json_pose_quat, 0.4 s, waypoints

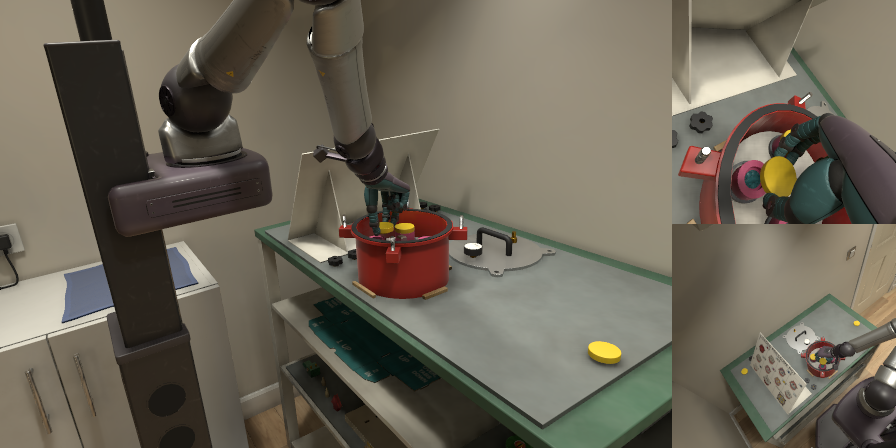R 398 -46 132, 0 0 -100, 90 43 0, 37, tips 15 19 124, 24 71 125, 7 72 126, -10 42 56, -22 42 51. Base. Camera -138 -818 471, 45 83 -33, 86 -50 -8
{"arm": {"position": [0.398, -0.046, 0.132], "rotation": [0.001, -0.535, -0.845, 0.001], "gripper": 0.037, "thumb": [0.015, 0.019, 0.124], "index": [0.024, 0.071, 0.125], "middle": [0.007, 0.072, 0.126], "ring": [-0.010, 0.042, 0.056], "little": [-0.022, 0.042, 0.051]}, "base": [0.000, 0.000, 0.000]}

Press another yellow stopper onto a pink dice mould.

{"arm": {"position": [0.386, -0.034, 0.113], "rotation": [0.000, -0.535, -0.845, 0.001], "gripper": 0.022, "thumb": [0.016, 0.032, 0.122], "index": [0.024, 0.065, 0.124], "middle": [0.006, 0.065, 0.124], "ring": [-0.011, 0.042, 0.056], "little": [-0.021, 0.041, 0.051]}}
